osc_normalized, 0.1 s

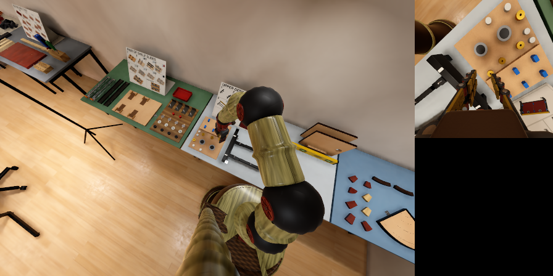R 441 319 120, 1 -1 -100, 58 81 -1, 37. Base. Camera 31 223 1056, 36 18 -92, 44 -90 0

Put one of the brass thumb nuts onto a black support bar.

[0.023, 0.118, -0.048, 0.007, -0.002, 0.100, 0.43, 0.000, 0.000, 0.000]
